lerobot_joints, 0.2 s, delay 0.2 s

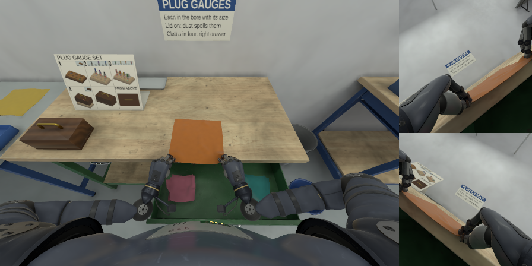R joints 38 47 -114 118 -74 -81 116, 383 -103 914, 76 25 -60, 57 18 80, 0, tips 14 39 125, 25 49 125, 6 51 126, -10 41 61, -21 40 55. L joints 19 53 -92 119 -80 -69 116, 383 128 913, 76 -23 -61, -58 17 -80, 0, tips 14 -43 124, 22 -49 125, 7 -51 126, -10 -42 56, -22 -42 51. Torso joints 791. Base. Head 0 54. Camera 123 0 1493, 58 0 -81, 0 -100 0
{"right_j1.pos": 37.7, "right_j2.pos": 47.0, "right_j3.pos": -114.2, "right_j4.pos": 118.1, "right_j5.pos": -73.6, "right_j6.pos": -81.2, "right_j7.pos": 116.2, "right_grip.pos": 0, "right_thumb_x.pos": 14.3, "right_thumb_y.pos": 39.0, "right_thumb_z.pos": 125.3, "right_index_x.pos": 24.6, "right_index_y.pos": 48.9, "right_index_z.pos": 125.3, "right_middle_x.pos": 6.2, "right_middle_y.pos": 50.7, "right_middle_z.pos": 126.4, "right_ring_x.pos": -9.6, "right_ring_y.pos": 41.0, "right_ring_z.pos": 60.7, "right_little_x.pos": -21.4, "right_little_y.pos": 40.4, "right_little_z.pos": 55.0, "left_j1.pos": 18.8, "left_j2.pos": 53.5, "left_j3.pos": -91.7, "left_j4.pos": 118.9, "left_j5.pos": -80.4, "left_j6.pos": -68.6, "left_j7.pos": 115.8, "left_grip.pos": 0, "left_thumb_x.pos": 13.6, "left_thumb_y.pos": -43.2, "left_thumb_z.pos": 124.4, "left_index_x.pos": 21.9, "left_index_y.pos": -48.8, "left_index_z.pos": 125.2, "left_middle_x.pos": 6.7, "left_middle_y.pos": -50.6, "left_middle_z.pos": 126.4, "left_ring_x.pos": -10.0, "left_ring_y.pos": -41.6, "left_ring_z.pos": 56.2, "left_little_x.pos": -21.9, "left_little_y.pos": -41.7, "left_little_z.pos": 51.0, "t1.pos": 791.3, "forward.pos": 0.0, "left.pos": 0.0, "turn_left.pos": 0.0, "pan.pos": 0.1, "tilt.pos": 54.4}

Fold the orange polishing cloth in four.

{"right_j1.pos": 42.7, "right_j2.pos": 49.7, "right_j3.pos": -113.2, "right_j4.pos": 125.2, "right_j5.pos": -63.6, "right_j6.pos": -77.3, "right_j7.pos": 113.2, "right_grip.pos": 0, "right_thumb_x.pos": 16.1, "right_thumb_y.pos": 51.8, "right_thumb_z.pos": 121.3, "right_index_x.pos": 22.2, "right_index_y.pos": 43.3, "right_index_z.pos": 123.3, "right_middle_x.pos": 5.9, "right_middle_y.pos": 44.2, "right_middle_z.pos": 123.1, "right_ring_x.pos": -10.6, "right_ring_y.pos": 41.0, "right_ring_z.pos": 59.9, "right_little_x.pos": -21.0, "right_little_y.pos": 40.0, "right_little_z.pos": 55.2, "left_j1.pos": 21.9, "left_j2.pos": 56.4, "left_j3.pos": -89.2, "left_j4.pos": 126.1, "left_j5.pos": -68.6, "left_j6.pos": -64.5, "left_j7.pos": 110.3, "left_grip.pos": 0, "left_thumb_x.pos": 16.5, "left_thumb_y.pos": -59.3, "left_thumb_z.pos": 117.3, "left_index_x.pos": 21.2, "left_index_y.pos": -40.0, "left_index_z.pos": 121.6, "left_middle_x.pos": 5.2, "left_middle_y.pos": -40.4, "left_middle_z.pos": 120.9, "left_ring_x.pos": -10.6, "left_ring_y.pos": -42.6, "left_ring_z.pos": 55.7, "left_little_x.pos": -21.3, "left_little_y.pos": -41.1, "left_little_z.pos": 51.2, "t1.pos": 791.1, "forward.pos": -0.2, "left.pos": 0.0, "turn_left.pos": 0.0, "pan.pos": 0.1, "tilt.pos": 54.4}
